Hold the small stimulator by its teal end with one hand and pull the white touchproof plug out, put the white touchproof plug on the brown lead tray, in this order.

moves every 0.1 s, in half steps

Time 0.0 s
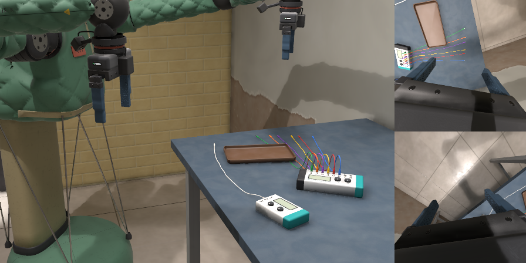C520 R452575490500600500529500596110e325527500 L566566611500600500529500596110e524526731

R496496503 L498496502
R494502501 L496498499
R494512501500502500500 L492502491498502498500
R494530499500506498500 L487510478495506495500
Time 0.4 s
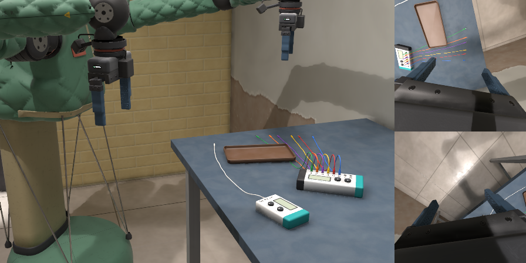C520 R452577490500600500530500595110e325528499 L566567610501600499530501595110e524527730

R493548495498508498500e505520495 L480518461494508491493
R488574492497512496500e501526496 L470528443491512487500
R487592488497516496496 L465534428489514486490
R496602489497518496500 L461540418487516484500e495522444
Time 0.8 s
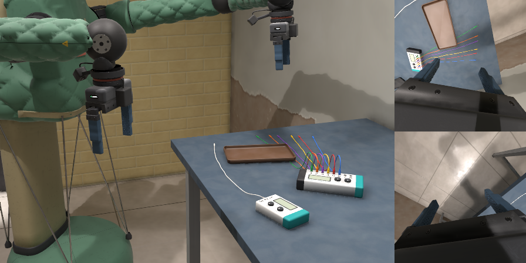C520 R451594488502600499539500592110e323533499 L560574596509599493538503592093e524529725

R504608489495518497493e520572486 L458542413487518484491
R508584490497512496500e519616484 L468530433489514486500
R509542492498508498500e517654484 L480518461494508491500
R511522502e534740495 L488506482495504495500
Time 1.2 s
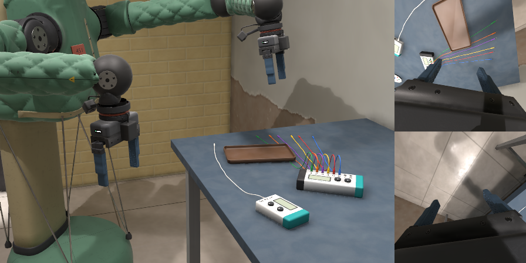C520 R455608485503600497546501589103e326547497 L555580584516598486546505589084e523532718

R517502505498504498500e541714500 L489502488497502496500
R515508501500504498500 L492506489497502496500
R520496498 L491504486497504496500
R517504503498502498500 L492504489497504496500
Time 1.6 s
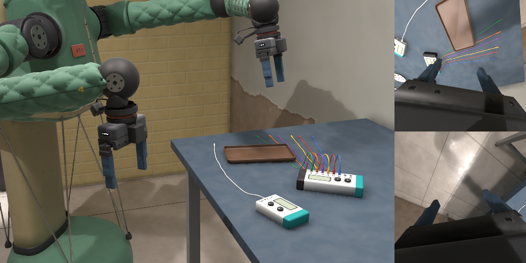C520 R459610485504600497548501588103e331574497 L553582581518597484548505587084e523532716

R517502503498504498500 L491506487497504496500
R515502501 L491504487
R514506499500504498500 L491504486498502498500
R516506499500504498497 L491504484495504497490
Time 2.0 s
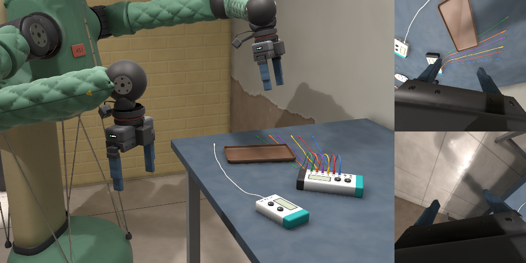C520 R463612485505600496551501586103e336581497 L552583577520596482550506586084e522533714

R534502497500506498500 L484512473494506493500
R559498498498510498500 L477520456492510491500
R579494498498512498500 L470526441492512489481
R593494497497514496500 L468532431489514486500e486526442
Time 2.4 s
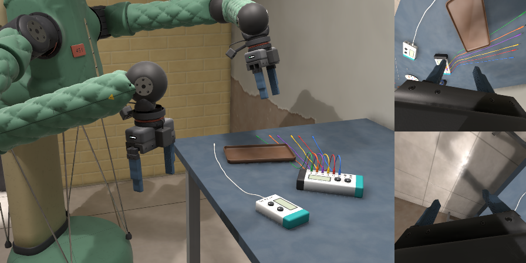C520 R476612484505600495557501582100e349592498 L547588567524594476557507582064e521537709

R607492497497516495495 L459536419489516484491e481526435
R611492496495518495500 L459538417486516482500e480530431
R613492495495518497500 L456538415486516482490
R614492497495518495500e620496517 L456538415486516482500
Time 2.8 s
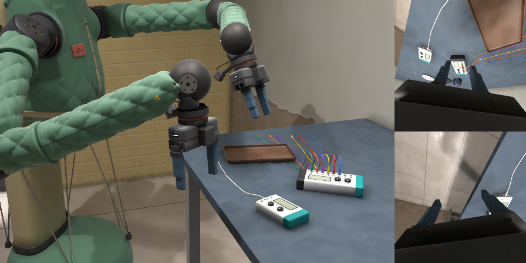C520 R500611483507599492566501575095e376601503 L539597549532588465566506574045e518540697

R612494498495518495495e606466507 L456538415487516484490
R609490492495518495500e607470515 L456536415486518482500
R613492493497518495500e620490531 L456538415486518482500
R613494493497518495500e622496540 L464542415486518482500
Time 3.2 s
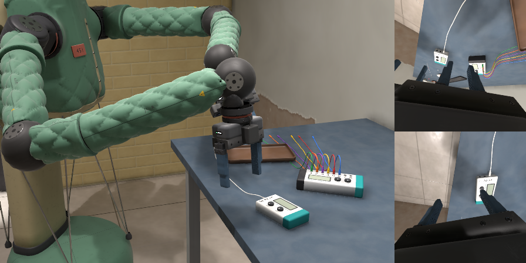C520 R520610482508599489574501567090e397596506 L532604533536581455575504567035e513546685

R613496493497518495500 L466546413486518482500
R599502494495516495500 L481542424487514484500
R585506495495514495500 L489540437489512488500e463546438
R562514496e573492536 L501534455492508491500
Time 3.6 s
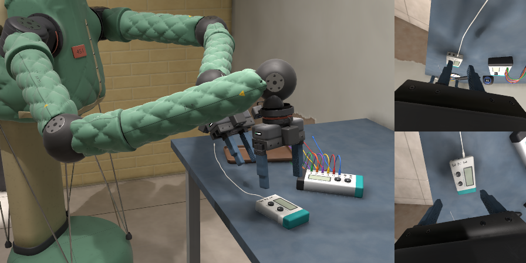C520 R542611481509599486581500558090e418594514 L528614516539574444581501558035e507554673

R544518495 L508528468e469538457
R521518494e533496522 L511518482e475540466
R505520497 L504516491
L504506497
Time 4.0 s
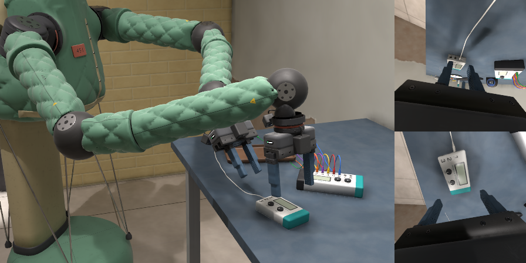C520 R548616480510599486582500557090e424594517 L530620511539572443582500557035e504559668

R498498498
hold
R499496504
R498496502500502500500
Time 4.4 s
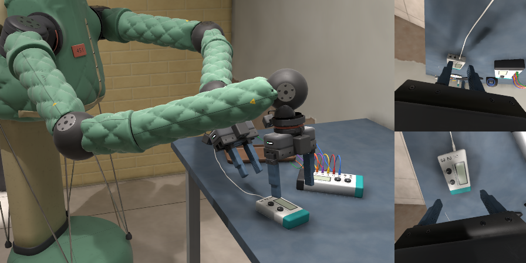C520 R548616480510598486582500557090e423594517 L530620511539572442582500557035e504559668

hold
R498496502
hold
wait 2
R497492505 L497492507
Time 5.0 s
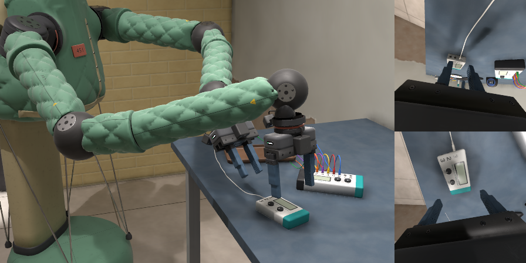C520 R548616480510598486583500556090e424594517 L530620511539572442582500557035e504559668

R497490505
R497492505
hold
hold
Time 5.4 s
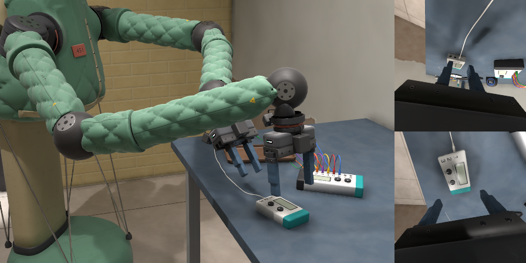C520 R548615480510598486583500556090e423594517 L530620511539572442582500557035e504558669

R500504500 L500500500
R502514500 L501504496500500500497
R504530497 L504512491
R503542493500498498495 L507518486
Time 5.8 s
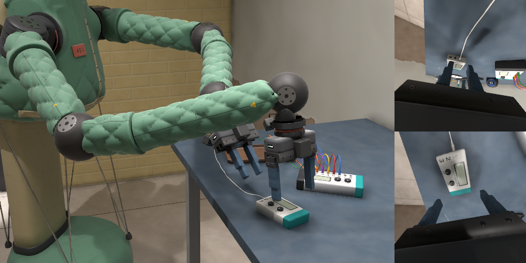C520 R549619479510598486583500556090e424595518 L530621510539572443582500557032e503560667

R503550493 L509520484
R503546495500500500490 L509518484502500498497
R504536497 L510514488
R502528498 L507512493500500500500
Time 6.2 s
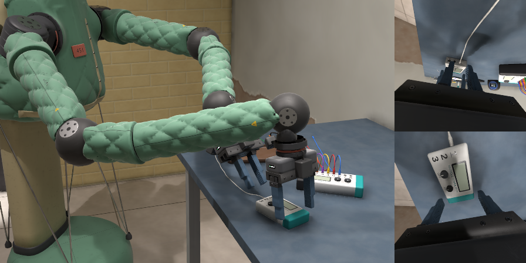C520 R550628478510599486582500557080e424598519 L533625506540572443582499557029e500563663

R502520500 L503506495
R500510502 L502502498
R498502502
R498498502500500500497
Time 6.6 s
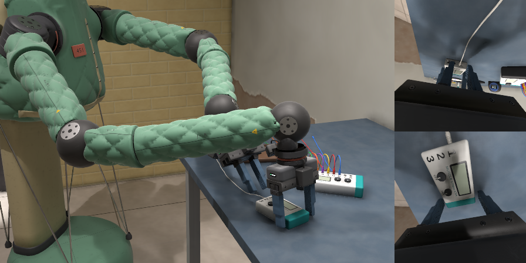C520 R550633477510599486582500557080e424600520 L534628505539572443582500557029e498565661

R498496502500500500497
R498494502
R498494502500500498478
hold
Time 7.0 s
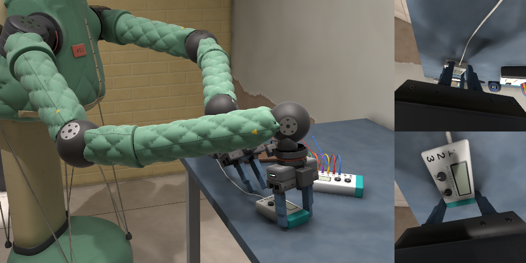C520 R550633477510598486582500557064e424600520 L534628505539572443582500557029e499565661

R498496502
hold
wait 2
L502502498500500500495
L504510491498500500489
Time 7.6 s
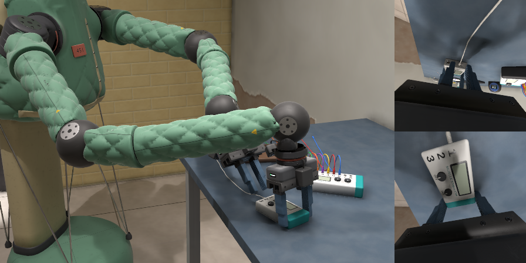C520 R550633477510598486582500557064e424600520 L534628504539572443582500557017e498565661

L507516486498498500500
L508516488
L504510491
L504504497
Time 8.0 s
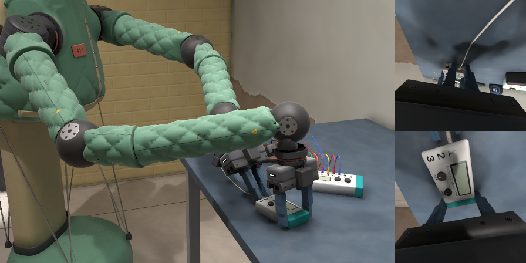C520 R550633477510599486582500557064e424600520 L536632501540572443582500557018e495569657

L502498500
hold
L496496503
L496496503500500500482
hold
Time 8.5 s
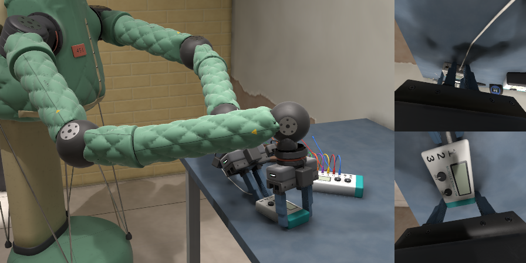C520 R550633477510599486582500557064e424600520 L536632501540572443582500557018e494569656

hold
hold
hold
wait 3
L496496509e485508487
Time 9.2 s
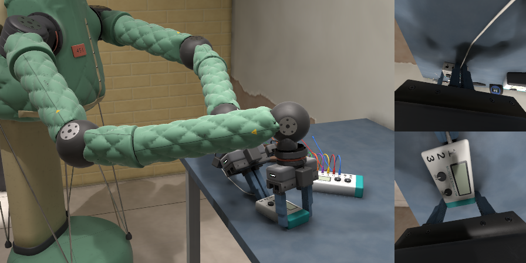C520 R550633477510599486582500557064e424600520 L536632501540572443582500557004e494569656

L492496512
L487496519
L484496520
L486496521
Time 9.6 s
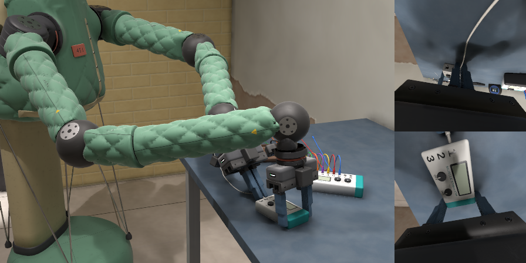C520 R550633477510599486582500557064e424600520 L535632503540572443582500557004e496567659

L491496516
L494496509
hold
hold
R498496502498500500520 L502490508
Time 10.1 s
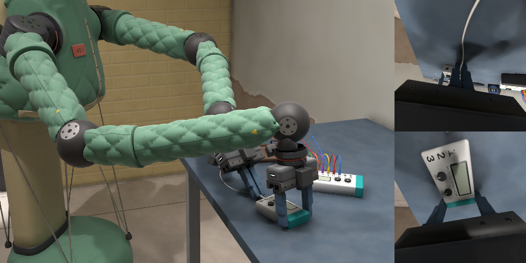C520 R550633477510599486582500557064e424600520 L534632505540572443582500557004e498567661

L507480513
L515464522
R498494502 L520452531502498502500
R497482505 L530438547505492505500e515474511
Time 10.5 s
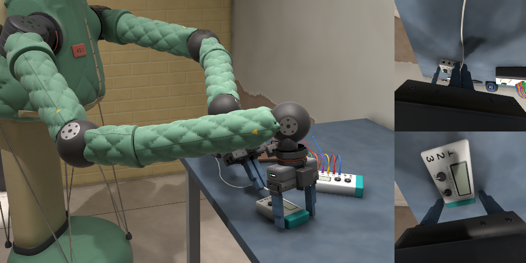C520 R550633477510598485582500557084e424600520 L537627508540572444582500558004e501564665

R495468507500500498503e515488503 L531432563510486508500e518464521
R492444510 L531440583513484512500e526468538
R490420512 L521454594513484512500e530478547
R489410517 L513474605513484512500e536486556
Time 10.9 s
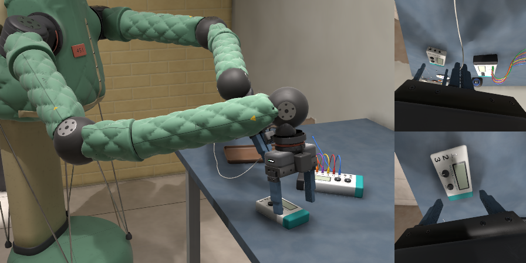C520 R549625478510598485582500557087e423596518 L542616521540578452576501565004e509554676

R491408514500500500503e520480506 L503488607513484512500e532492557
R492430512e519474502 L498498611513484514500e530496559
R496456509e521478504 L494506609513482514500e528500560
R496474503 L492508610513482514500e526504558
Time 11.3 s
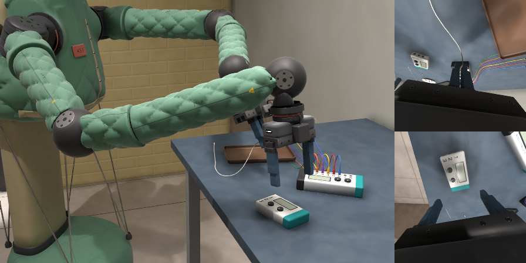C520 R548609481511598485582500557090e423591516 L543615546538585464567502574004e517550692

L492512612513484512500e525506562
R496496503 L492520612513484512500e522506559
L493530606513484512500
R498494502 L495540585510488508500
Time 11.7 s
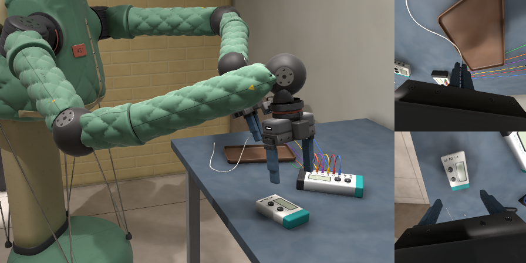C520 R547608481510598485582500557090e423591516 L541618565535590474559501581004e522548707

L496548562
L498548539
L500542522500500502500
L498532513e499526494
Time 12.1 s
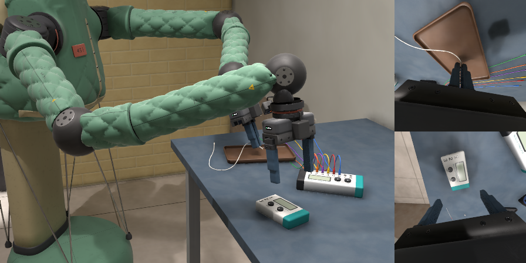C520 R548608481510598485582500557090e423591516 L541629576533592478556500583004e524554713

L499518506
L499508504
L498504502
L498500502
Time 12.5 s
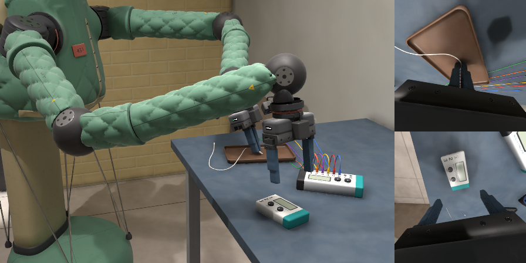C520 R548608481510598485582500557090e423591516 L541632577533592478556500583004e524555714

hold
L498498502
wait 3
L498496502500500500518
hold
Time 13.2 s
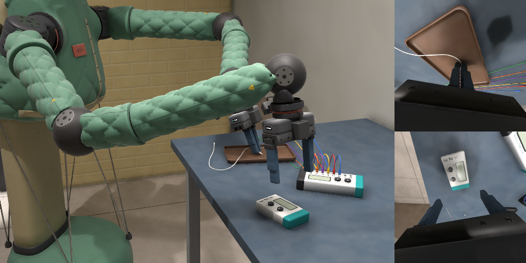C520 R547608481510598485582500557090e423591516 L541632577532592478556500583004e524555714

hold
hold
hold
hold
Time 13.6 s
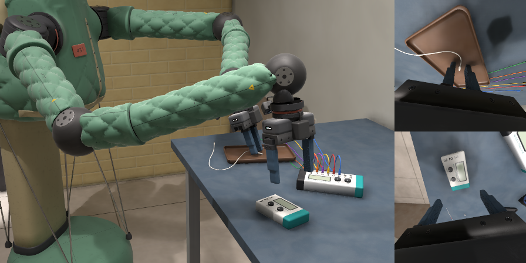C520 R548608481510598485582500557090e423591516 L541632577532592478556500583022e524555714

L495490505
L491480506
L486460511500500500506
L479438517
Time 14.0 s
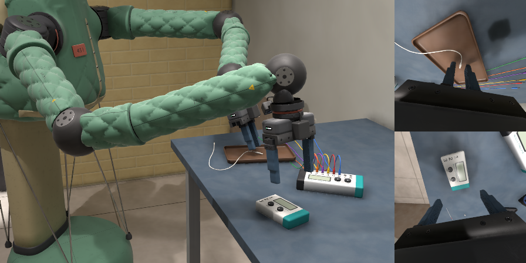C520 R548608481510598485582500557090e423591516 L539627578532592478556500583023e524553715

L474420522500500498510e502466508
L470412522e500456512
L471422520500500500500
L478446515
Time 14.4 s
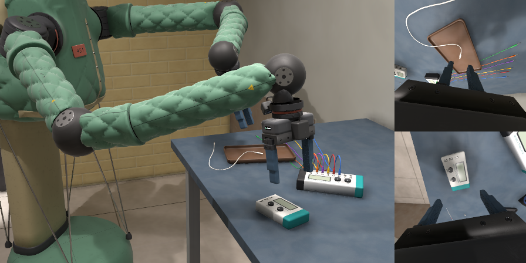C520 R547608481510598485582500557090e423591516 L534613582533592478556500583032e525544719

L489466508
hold
L499496504500500500503
L498496502
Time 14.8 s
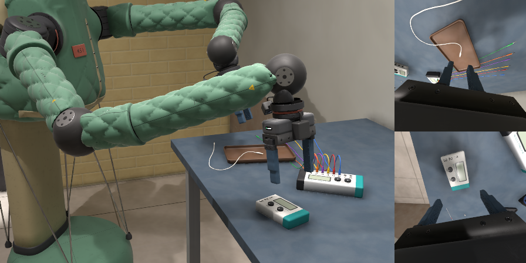C520 R548608481510598485582500557090e423591516 L533609583533592478556500583032e525542720

hold
hold
hold
hold
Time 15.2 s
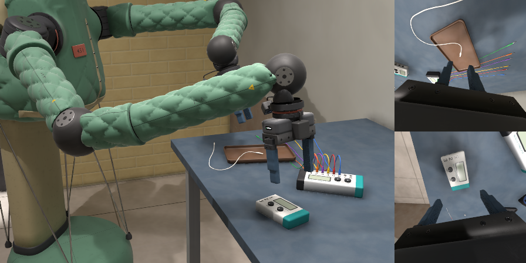C520 R548608481510598485582500557090e423591516 L533609582533592478556500583035e525542720

hold
hold
L498498502
hold
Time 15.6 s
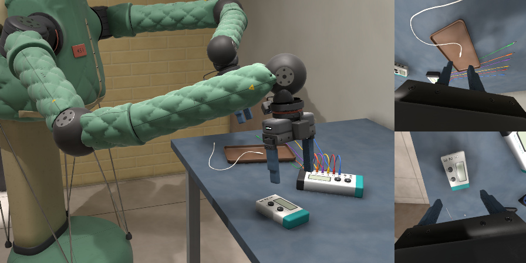C520 R548608481510598485582500557090e423591516 L533609582533592478556500583035e525542720

hold
hold
hold
hold
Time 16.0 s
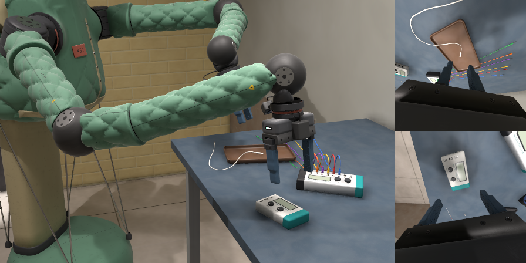C520 R548608481510598485582500557090e423591516 L533609582533592478556500583035e525542720

hold
hold
hold
hold
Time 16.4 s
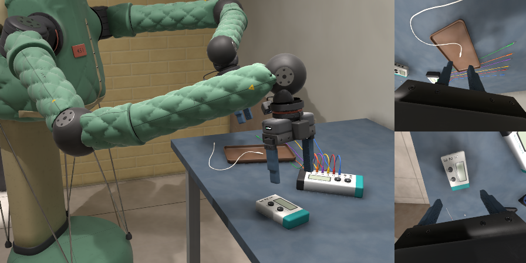C520 R548608481510598485582500557090e423591516 L533609582533592478556500583035e525542720

hold
hold
hold
hold
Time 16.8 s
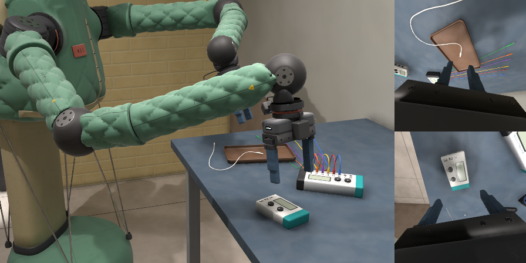C520 R548608481510598485582500557090e423591516 L533609582533592478556500583035e525542720

hold
hold
hold
hold
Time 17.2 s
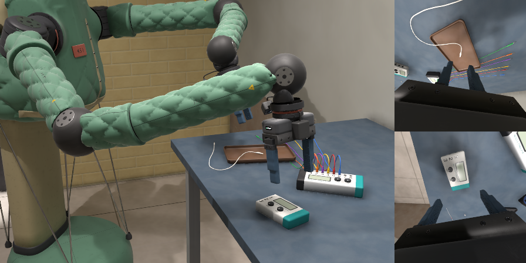C520 R548608481510598485582500557090e423591516 L533609582533592478556500583035e525542720

done
